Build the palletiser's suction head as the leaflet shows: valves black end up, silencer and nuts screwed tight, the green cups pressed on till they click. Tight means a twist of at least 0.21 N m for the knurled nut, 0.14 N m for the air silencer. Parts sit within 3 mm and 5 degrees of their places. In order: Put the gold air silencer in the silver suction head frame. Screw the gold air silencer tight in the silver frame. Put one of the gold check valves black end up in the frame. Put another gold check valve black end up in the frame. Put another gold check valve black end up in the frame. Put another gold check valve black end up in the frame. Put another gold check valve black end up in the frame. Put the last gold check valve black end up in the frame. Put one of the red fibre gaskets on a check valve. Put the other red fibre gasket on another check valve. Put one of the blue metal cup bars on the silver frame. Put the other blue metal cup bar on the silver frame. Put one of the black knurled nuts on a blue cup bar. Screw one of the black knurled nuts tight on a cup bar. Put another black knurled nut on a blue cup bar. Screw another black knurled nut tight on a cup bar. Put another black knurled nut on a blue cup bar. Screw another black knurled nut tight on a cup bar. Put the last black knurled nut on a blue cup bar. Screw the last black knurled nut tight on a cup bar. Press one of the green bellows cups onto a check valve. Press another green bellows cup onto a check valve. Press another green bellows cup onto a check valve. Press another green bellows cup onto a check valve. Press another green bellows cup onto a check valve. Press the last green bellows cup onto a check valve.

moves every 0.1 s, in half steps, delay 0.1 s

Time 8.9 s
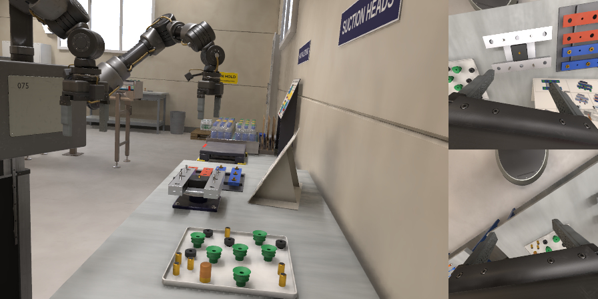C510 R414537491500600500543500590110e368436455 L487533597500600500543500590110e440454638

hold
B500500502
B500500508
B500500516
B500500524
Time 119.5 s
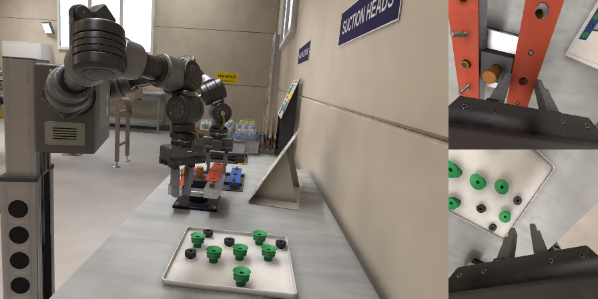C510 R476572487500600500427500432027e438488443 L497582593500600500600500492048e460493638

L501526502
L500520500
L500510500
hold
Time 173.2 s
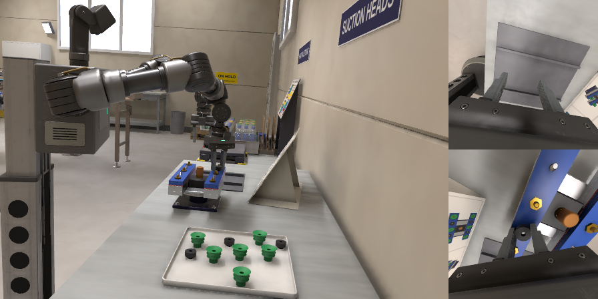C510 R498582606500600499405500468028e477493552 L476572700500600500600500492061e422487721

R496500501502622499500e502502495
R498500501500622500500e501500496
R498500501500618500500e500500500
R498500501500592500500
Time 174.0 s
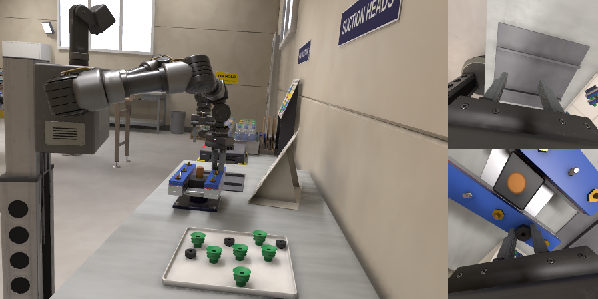C510 R498582606500600500430500572028e477495551 L476572699500600500600500492061e422487721

R498500501502502499512
hold
R500500500500502500500
hold
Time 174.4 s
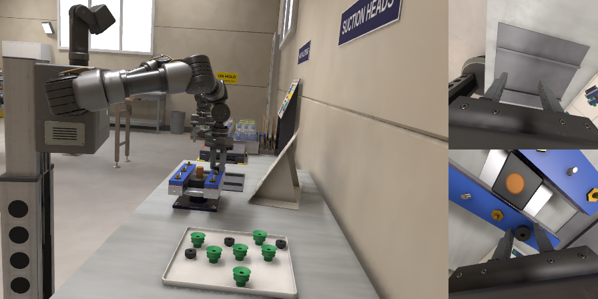C510 R497582606500600500431500572040e478495551 L476572700500600500600500492061e422487721

R499496498
R499482498e494476500
R500466494500496500500e490458495
R503458471500478500500e494450470
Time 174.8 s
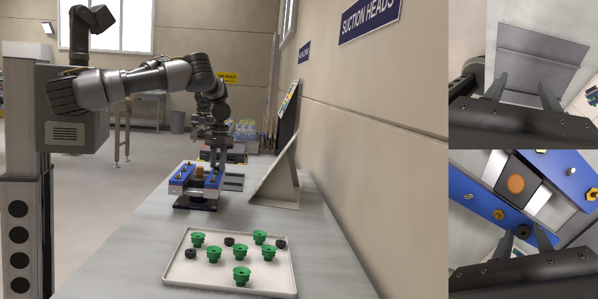C510 R498579606500600500430500572040e476491551 L476572700500600500600500492061e422487721

R505462443500456500500e501452442
R510478409500432500500
R513496387500412500500
R515506376500404500500
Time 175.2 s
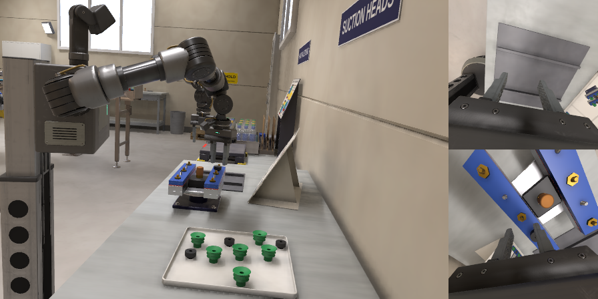C510 R500574589500600500406500534040e478483535 L476572700500600500600500492061e422487721

R513506376500402500500
R511510375498402501500
R511516377498402501500
R511526377500404500500e494510400
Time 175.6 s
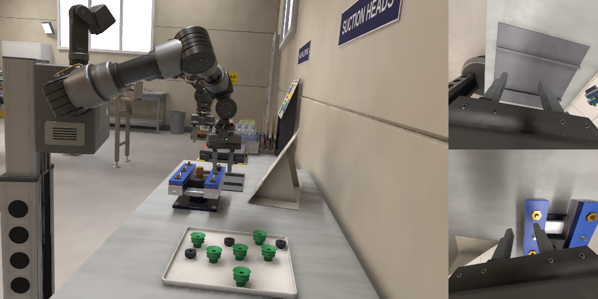C510 R502577564500600500406500466040e477479514 L476572700500600500600500492061e422487721

R514532378500406500500e497534395
R515540380500406500500e495548396
R513544383498406501500e489548404
R512544383498406501500e484548408
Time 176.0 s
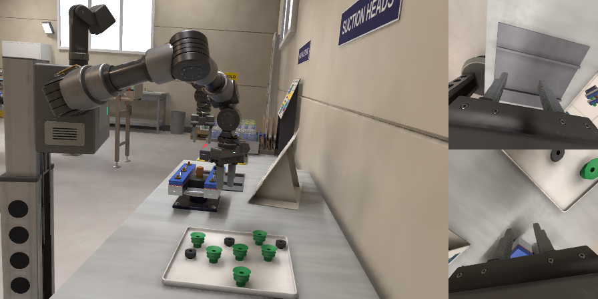C510 R506584539499600500448500415040e476487492 L476572699500600500600500492061e422487721

R510542386500408500500e479548412
R510542386499410498500e476544420
R512542392499414498500e473538429
R510536407500426500500e476534445
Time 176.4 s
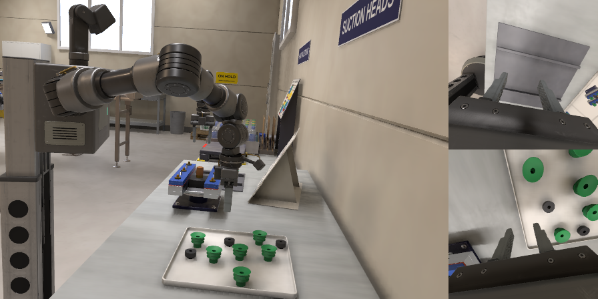C510 R508593516500600500510500400040e471496475 L476572699500600500600500492061e422487721

R507528425500440500500e480534456
R505518449499460498500e485522469
R504510469499474498500
R502504487
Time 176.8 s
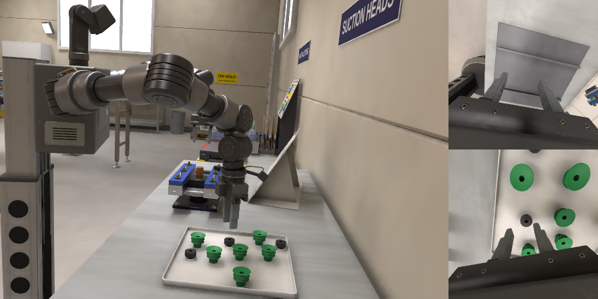C510 R510598504500600500541500409040e468501468 L476572699500600500600500492061e422487721

R501500496
hold
hold
R500502500500486500500
R501504502500470500500
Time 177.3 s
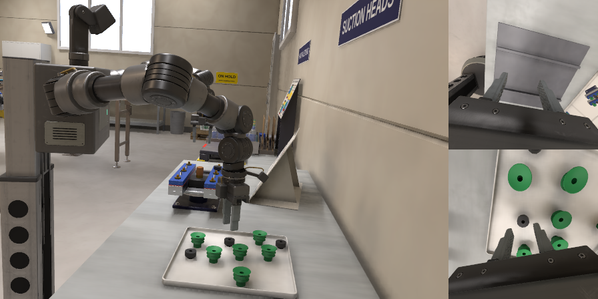C510 R510598503500600500543500410040e468501468 L476572700500600500600500492061e422487721

R501506502500452500500e503508503
R503510501500442500500
R502524499500454500500
R500534500500474500500
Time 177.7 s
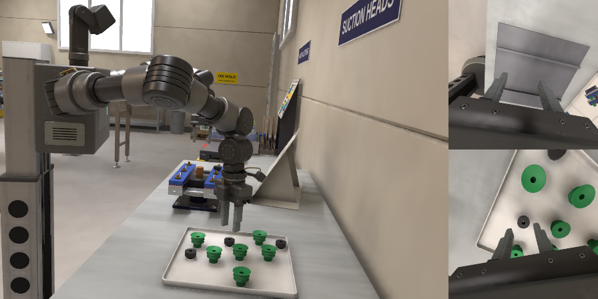C510 R510600504500600500571500429040e469503469 L476572700500600500600500492061e422487721

R499542498
R500542500
R500534500
R500522500500500500460
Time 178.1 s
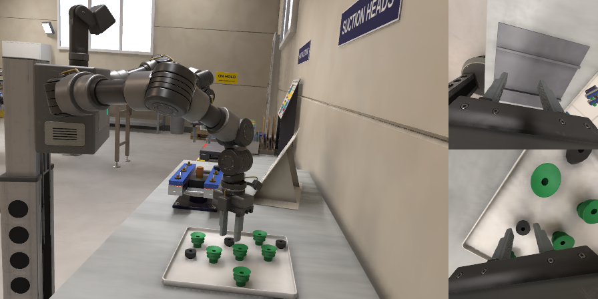C510 R510608504500600500576500434040e470507470 L476572699500600500600500492061e422487721

R500510500
hold
hold
R500498500
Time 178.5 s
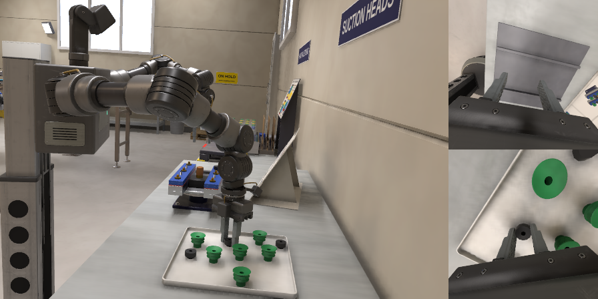C510 R510610503500600500576500435028e470508470 L476572700500600500600500492061e422487721

R499484503500498500500
R493468511500490500500
R480454535500468500500
R465450561500446500500
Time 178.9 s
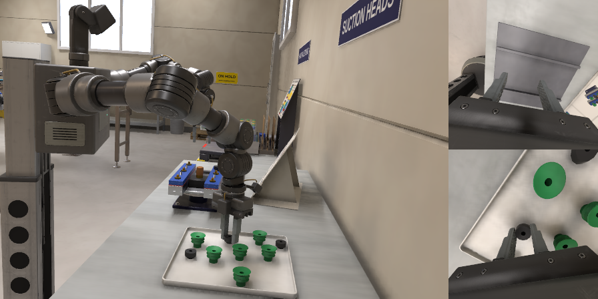C510 R509606505500600500579500439028e470505470 L476572699500600500600500492061e422487721

R453448583500428500500
R448448593500418500500
R446448598500414500500
R446450598500412500500
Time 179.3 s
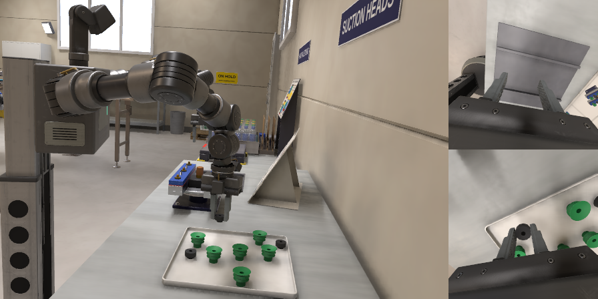C510 R500595522501600500599499487028e472496477 L476572700500600500600500492061e422487721

R446450598499412503500
R444448599499412503500
R444452599501412502500
R443458601500412500500e514454580
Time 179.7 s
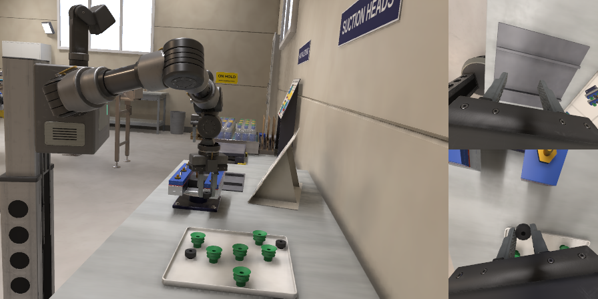C510 R488585542501600500588500548028e476487491 L476572699500600500600500492061e422487721

R443464603500410500500e512456593
R441468604501408502500e508462599
R443478601501410502500
R445486596501414502500
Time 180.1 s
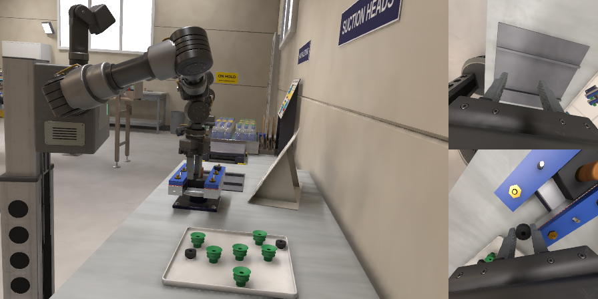C510 R476578563501600500540500591028e477479511 L476572700500600500600500492061e422487721

R455492582500426500500
R462496567500440500500
R474500545500460500500
R484502527501476502500
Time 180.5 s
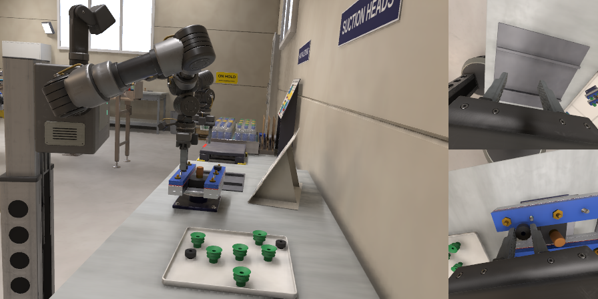C510 R467576579500600500492500600028e477478526 L476572700500600500600500492061e422487721

R493500511503490501500
R499500503
hold
hold
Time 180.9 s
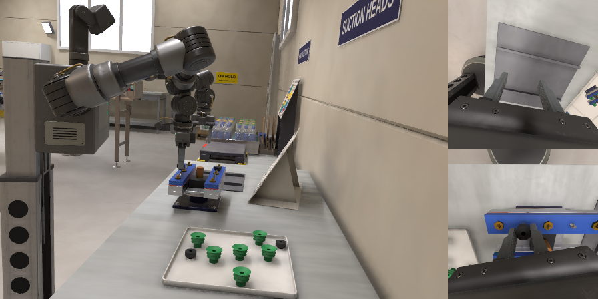C510 R465576581500600501485499599028e477478527 L476572699500600500600500492061e422487721

hold
R500506500
R500512500
R500516500
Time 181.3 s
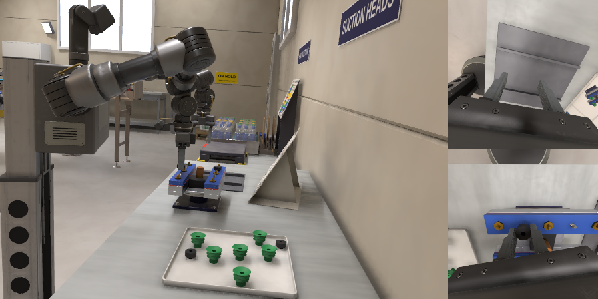C510 R465578581500600501485499599028e477479528 L476572700500600500600500492061e422487721

R502516499
R502514499
R499512498
hold
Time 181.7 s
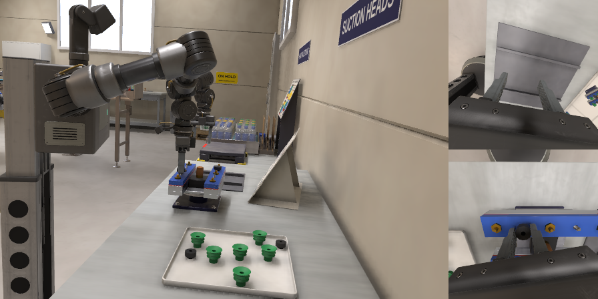C510 R466580581500600501485499599028e478481528 L476572700500600500600500492061e422487721

hold
R499504498500548500500e499500504
R499504498500598500500
R499504498500624500500
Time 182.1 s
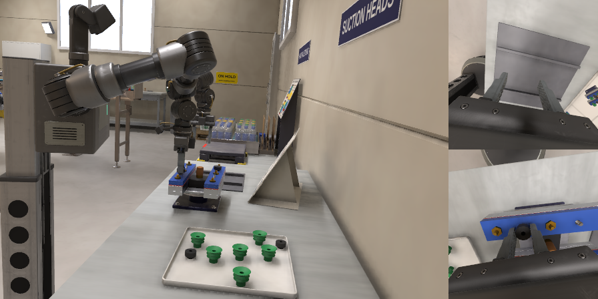C510 R466580581500600501517499598028e478481528 L476572700500600500600500492061e422486721

R499504498500626500500
R499504498500626500500e503510501
R499504498500626500500
R499504498500628500500
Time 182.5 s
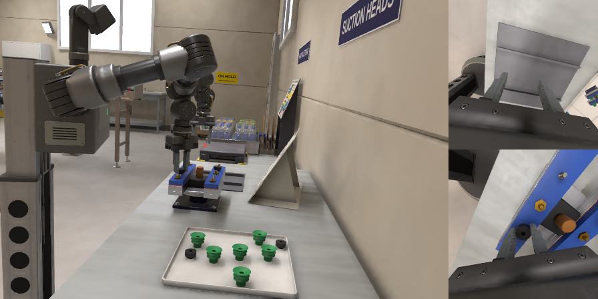C510 R466580581501600500588499548028e479483528 L476572700500600500600500492061e422487721

R499504498500628500500
R499504498500628500500e504512501
R499504498500628500500
R499504498500628500500
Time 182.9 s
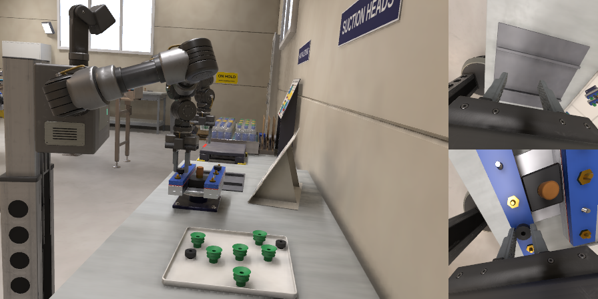C510 R466581581501600499592499461028e480486528 L476572700500600500600500492061e422487721

R499504498501626502500e504512494
R499504498500626500500
R499504498500626500500
R499504498500626500500e501502497
